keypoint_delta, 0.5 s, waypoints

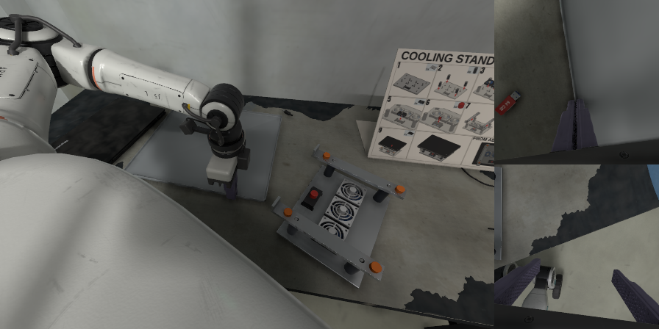R 432 307 -11, 0 100 0, 78 0 -62, 128. L -40 456 300, 0 100 0, 22 0 97, 3. Base. Head 39 49. Camera 475, 0 75 66, 100 0 0

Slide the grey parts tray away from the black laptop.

R500500500 L531500467498500495502500504 B500500500 E500500
